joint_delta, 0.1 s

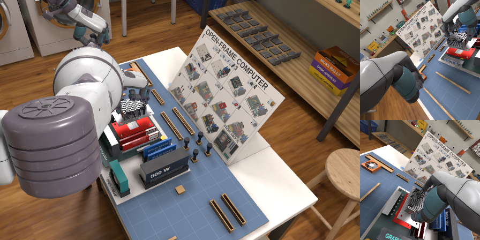R joints 127 31 -119 111 -129 60 -90, 725 -16 143, 0 -2 -100, 99 10 0, 47, tips 23 13 153, 21 104 155, 9 56 78. L joints 140 61 -131 120 61 -41 53, 679 249 183, 0 0 -100, -95 33 0, 0, tips 30 -54 100, 26 -60 154, 8 -54 93. Torso joints 469. Camera 501 -738 926, 33 58 -75, 91 -41 8

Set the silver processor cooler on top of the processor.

R470495491488464484518485t503540492i505460492m500500500 L499501500501498500501500t501500501i500500500m500500501
